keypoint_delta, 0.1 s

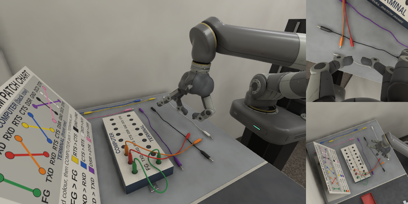R 144 311 493, -5 100 4, -76 -6 65, 20, tips 0 -22 158, 30 123 158, 0 21 160, -30 124 157. Base. Camera 1213, 1 46 89, 100 -1 0

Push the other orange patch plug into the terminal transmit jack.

R510498473499501493506501512t500500500i500502498m500500500r500500500 B500500500
